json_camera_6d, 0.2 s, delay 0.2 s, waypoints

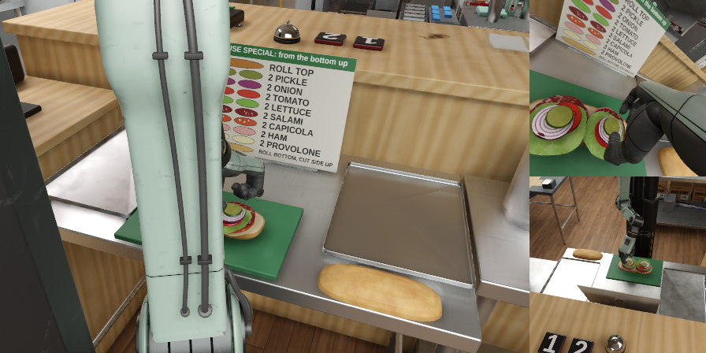R -65 58 881, -4 84 55, 65 -40 65, 27, tips 22 25 129, 22 89 130, 8 53 90, -13 48 79. Base. Camera 609, 4 -84 -54
{"arm": {"position": [-0.065, 0.058, 0.881], "rotation": [-0.759, -0.379, 0.529, 0.650, -0.397, 0.648], "gripper": 0.027, "thumb": [0.022, 0.025, 0.129], "index": [0.022, 0.089, 0.130], "middle": [0.008, 0.053, 0.090], "ring": [-0.013, 0.048, 0.079]}, "base": [0.000, 0.000, 0.000]}

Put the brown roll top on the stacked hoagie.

{"arm": {"position": [-0.004, 0.029, 0.874], "rotation": [-0.765, -0.377, 0.522, 0.643, -0.400, 0.653], "gripper": 0.026, "thumb": [0.022, 0.025, 0.129], "index": [0.022, 0.089, 0.129], "middle": [0.008, 0.052, 0.089], "ring": [-0.013, 0.048, 0.080]}, "base": [0.000, 0.000, 0.001]}
